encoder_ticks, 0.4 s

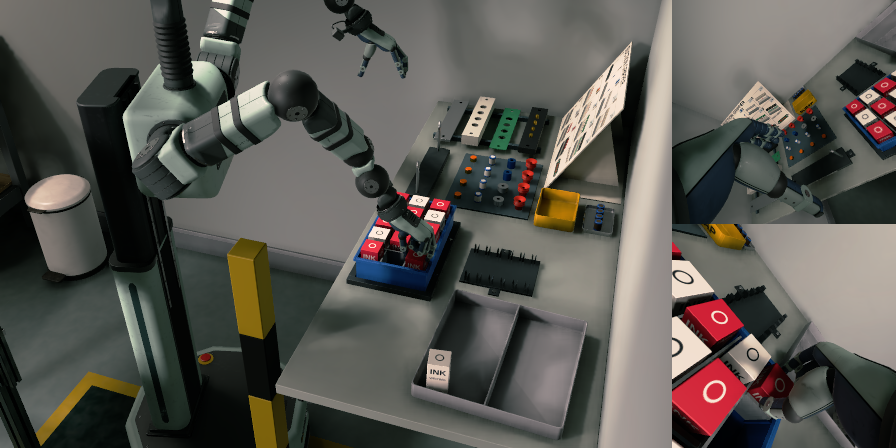R joints 125 0 27 101 38 10 19, 562 -127 84, 0 -1 -100, 96 -27 0, 22, tips 13 15 104, 13 62 105, 6 38 53, -9 36 47. L joints 170 36 34 117 51 -19 -19, 469 228 344, 0 0 -100, -100 0 0, 81, tips 13 10 103, 18 -89 104, 3 -89 105, -11 -90 102. Torso joints 762. Base. Camera 543 -1395 1076, -10 81 -58, 99 10 -3
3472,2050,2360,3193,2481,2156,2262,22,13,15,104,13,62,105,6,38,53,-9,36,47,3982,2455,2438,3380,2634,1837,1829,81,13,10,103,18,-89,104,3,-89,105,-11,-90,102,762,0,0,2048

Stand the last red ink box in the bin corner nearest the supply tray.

3471,2050,2360,3193,2481,2157,2262,28,13,11,104,12,67,105,6,38,53,-9,36,47,3982,2454,2438,3380,2634,1836,1829,81,13,10,103,18,-89,104,3,-89,105,-11,-90,102,762,0,0,2048
